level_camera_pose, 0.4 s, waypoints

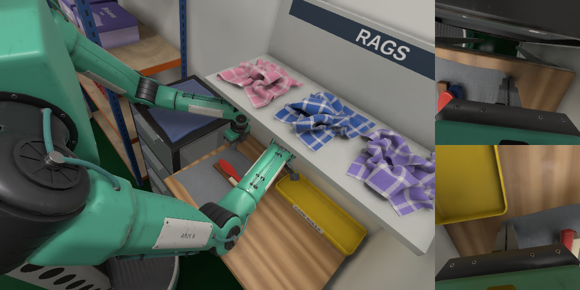R 277 762 490, 1 100 1, -77 1 -64, 1. L 145 762 648, 0 100 0, 77 0 64, 2. Base. Camera 1575, 7 76 65, 100 -9 0
R569690373501600501423501436001 L536690412500600500577500564002 B500500500

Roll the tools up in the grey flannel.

R568685371503600502423504436002 L534685411502600502577497564003
